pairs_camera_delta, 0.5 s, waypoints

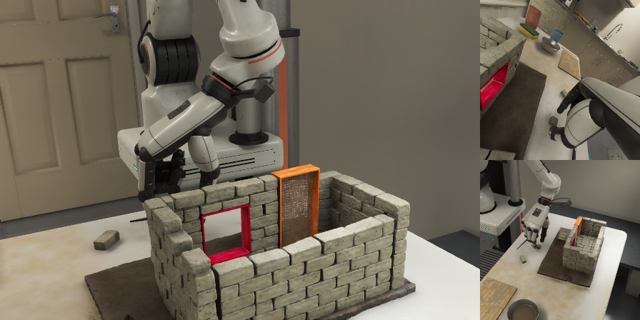R -96 87 796, 4 95 31, -97 11 -21, 20, tips 21 37 176, 21 95 178, 9 61 105, -14 57 93, -31 55 84. Camera 362, -4 -95 -31

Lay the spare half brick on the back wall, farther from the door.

position x=+1 y=+14 z=+5 rotation rx=-0.1 ry=-0.1 rz=-0.1 grip=-13 thumb thumb_x=+0 thumb_y=+7 thumb_z=+0 index index_x=+1 index_y=-12 index_z=+0 middle middle_x=+0 middle_y=+0 middle_z=+0 ring ring_x=+0 ring_y=+0 ring_z=-1 little little_x=+0 little_y=+0 little_z=+0
